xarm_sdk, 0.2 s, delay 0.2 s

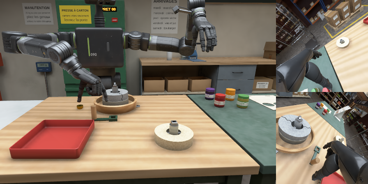R 498 -3 95, -1 0 -100, 7 100 0, 69, tips 15 -10 124, 16 103 124, 6 43 75, -10 40 66, -21 39 60. L 452 463 298, 0 0 -100, -100 0 0, 96, tips 15 12 123, 21 -106 124, 4 -106 125, -13 -107 122, -28 -104 102. Camera 1224 105 326, -96 11 -27, 11 99 0
right.set_servo_cartesian([498.0, -2.8, 95.4, 179.9, -0.3, 176.1])
right.set_gripper_position(607)
right.move_thumb(15.4, -10.0, 123.5)
right.move_index(15.6, 103.5, 124.1)
right.move_middle(5.8, 43.5, 74.6)
right.move_ring(-10.0, 39.9, 66.4)
right.move_little(-21.5, 38.7, 59.7)
left.set_servo_cartesian([452.4, 462.9, 297.8, 180.0, 0.0, -90.0])
left.set_gripper_position(850)
left.move_thumb(15.1, 12.0, 123.1)
left.move_index(21.1, -105.7, 124.2)
left.move_middle(4.0, -106.2, 125.3)
left.move_ring(-12.5, -106.9, 121.5)
left.move_little(-28.1, -104.4, 102.2)

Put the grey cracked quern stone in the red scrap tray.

right.set_servo_cartesian([456.5, 21.1, 129.4, 180.3, -2.9, 169.4])
right.set_gripper_position(312)
right.move_thumb(14.4, 13.5, 124.4)
right.move_index(14.6, 78.9, 125.4)
right.move_middle(5.8, 43.5, 74.5)
right.move_ring(-10.1, 39.8, 66.4)
right.move_little(-21.2, 38.7, 59.7)
left.set_servo_cartesian([452.4, 462.9, 297.9, 180.0, 0.0, -90.0])
